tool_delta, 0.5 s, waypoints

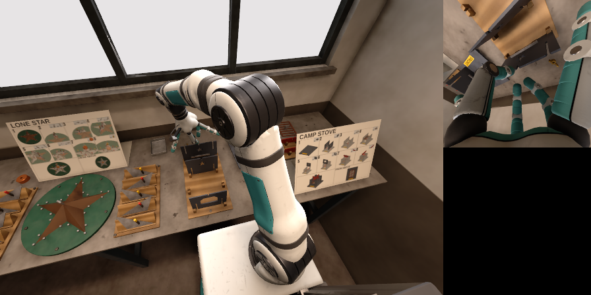R -121 569 543, 27 96 6, -23 0 97, 26, tips 0 -21 147, 113 -36 129, 12 17 147, -12 17 147, -112 -36 130. Base. Camera 750, 0 76 65, 100 0 0

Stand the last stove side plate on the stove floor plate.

R504500534500500500489t500506498i499500500m496494497r504494497 B500500500
